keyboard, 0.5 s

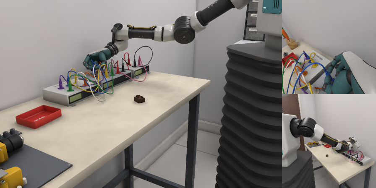R -216 313 1211, -5 59 -80, -100 -2 4, 1, tips 19 34 107, 20 56 108, 6 45 62, -10 43 55, -22 42 50. Base. Camera 390, 0 33 94, 100 1 0

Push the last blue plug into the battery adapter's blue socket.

> d1 f5 w2 x1 thumb 0 1 -1
